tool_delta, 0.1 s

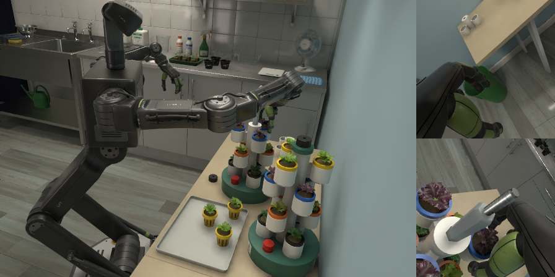R 238 469 1094, 1 100 0, -35 0 94, 62, tips 16 8 124, 24 85 126, 6 85 125, -10 42 59, -22 41 54. L -171 521 1637, 0 100 0, -91 0 42, 62, tips 15 -9 125, 24 -85 125, 6 -85 125, -10 -40 66, -21 -39 59. Base. Camera 734, 2 44 90, 100 -6 0

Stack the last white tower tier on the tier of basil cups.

R500500500500500500501t499500500i500501500m500501500r500499504l501499503 L500500500500500500501t500501500i500499500m500500500r500500500l500500500 B500500500
